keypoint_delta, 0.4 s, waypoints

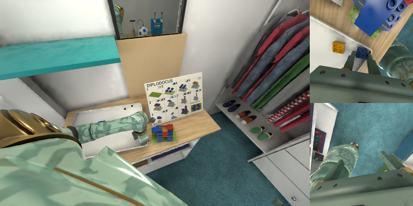R 387 651 -74, 0 100 0, 86 0 -51, 110. L -73 605 259, 1 100 0, 47 0 -88, 34. Base. Head 31 47. Camera 646, 0 73 68, 100 0 0

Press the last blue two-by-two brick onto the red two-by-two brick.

R500500500 L500504500 B500500500 E499500
